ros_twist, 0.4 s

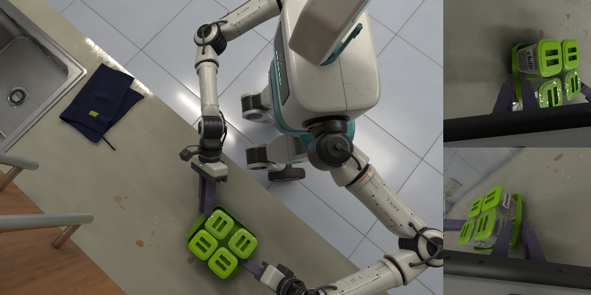R 378 364 36, 14 85 -50, 51 -50 -70, 23. L 273 524 31, 53 -27 -81, 58 -58 57, 15. Camera 332 368 970, -2 -20 -98, -100 7 0

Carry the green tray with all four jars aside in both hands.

right_twist: {linear: {x: 0.002, y: 0.011, z: -0.007}, angular: {x: 0.00, y: 0.00, z: 0.00}}
right_gripper: {position: 0.023}
left_twist: {linear: {x: 0.000, y: 0.000, z: 0.000}, angular: {x: 0.00, y: 0.00, z: 0.00}}
left_gripper: {position: 0.000}
